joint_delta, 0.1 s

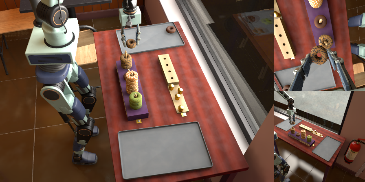R joints -47 17 -52 130 21 42 60, 380 1 189, 0 1 -100, -98 -19 0, 51. Torso joints 436. Base. Camera 383 -1104 1113, 1 64 -76, 100 -3 -1

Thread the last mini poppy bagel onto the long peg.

R493465473538461488503499 B500500500
